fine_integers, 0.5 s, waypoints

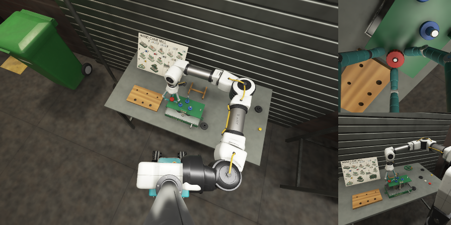R 520 -8 169, 0 0 -100, -97 24 0, 38, tips 0 -26 199, 22 13 199, -23 12 199. Base. Camera 35 -5 1152, 36 1 -93, 3 -100 0
51979,-848,16940,19412,-24685,-70,3822,0,-2571,19933,2171,1278,19918,-2259,1212,19946,0,0,0

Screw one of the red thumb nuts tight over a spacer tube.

51982,-877,16925,30266,-8312,-91,3885,0,-2602,19978,2264,1332,19959,-2244,1207,19945,-1,-16,-1
